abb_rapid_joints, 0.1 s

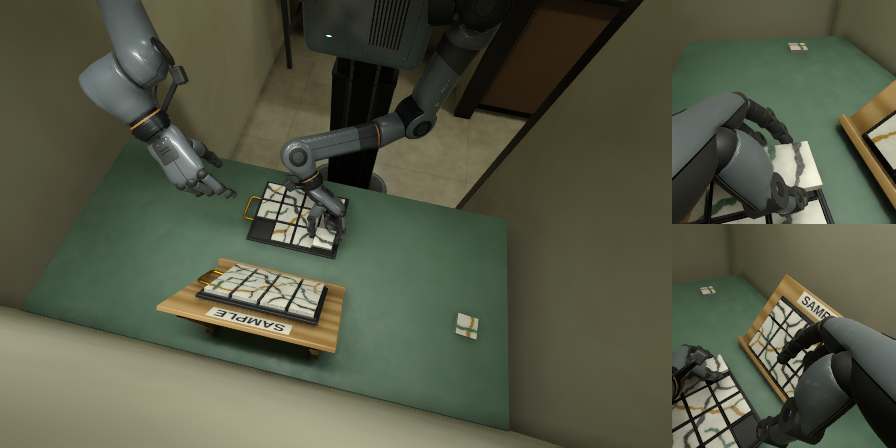R joints 57 95 -59 122 119 -44 5, 502 -208 278, -27 32 -91, 83 56 -4, 42, tips 17 6 124, 27 86 125, 6 44 75, -13 40 66. L joints 11 -6 -55 80 -40 -107 160, 478 7 54, 60 0 -80, 8 -99 6, 30, tips 16 -14 124, 26 -76 125, 6 -45 64, -14 -43 56. Torso joints 773. Base. Camera 797 70 825, -42 -5 -91, -23 97 5
T_ROB_R: MoveAbsJ [57.2,95.1,-59.0,121.7,118.7,-44.3,5.0], vmax, fine, tool0;
T_ROB_R: g_MoveTo 42.3;
T_ROB_R: Set_thumb [16.5,6.4,123.7];
T_ROB_R: Set_index [27.1,86.2,125.2];
T_ROB_R: Set_middle [5.6,44.1,74.9];
T_ROB_R: Set_ring [-13.1,40.4,66.2];
T_ROB_L: MoveAbsJ [10.9,-5.5,-55.3,80.3,-39.8,-106.8,159.9], vmax, fine, tool0;
T_ROB_L: g_MoveTo 30.5;
T_ROB_L: Set_thumb [16.3,-13.6,123.6];
T_ROB_L: Set_index [26.2,-76.1,124.9];
T_ROB_L: Set_middle [5.6,-45.1,63.5];
T_ROB_L: Set_ring [-13.6,-43.3,56.1];
Set_torso [773.2];
Set_base [0.0,0.0,0.0];

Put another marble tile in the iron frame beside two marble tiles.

T_ROB_R: MoveAbsJ [57.1,94.9,-59.1,121.5,118.7,-44.3,4.9], vmax, fine, tool0;
T_ROB_R: g_MoveTo 42.1;
T_ROB_R: Set_thumb [16.6,6.5,123.7];
T_ROB_R: Set_index [27.1,86.4,125.1];
T_ROB_R: Set_middle [5.6,44.1,75.0];
T_ROB_R: Set_ring [-13.2,40.4,66.3];
T_ROB_L: MoveAbsJ [12.2,-5.5,-54.6,80.0,-35.0,-107.5,159.4], vmax, fine, tool0;
T_ROB_L: g_MoveTo 15.4;
T_ROB_L: Set_thumb [20.3,-27.7,122.6];
T_ROB_L: Set_index [25.2,-63.9,122.7];
T_ROB_L: Set_middle [5.6,-45.2,63.5];
T_ROB_L: Set_ring [-13.4,-43.4,56.1];
Set_base [0.1,0.0,0.0];
